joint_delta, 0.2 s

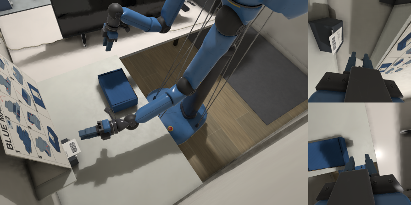R joints -11 10 113 1 -108 -3, 519 -128 989, 27 6 -96, 24 -97 1, 34. L joints 20 10 71 123 -16 -34, 685 380 972, 99 11 0, 0 0 100, 24. Torso joints 745. Base. Camera 554 779 1877, -21 -48 -85, -97 22 11

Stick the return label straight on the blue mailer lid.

R500503504500493500500 L500499510475505525500 T475 B500500500
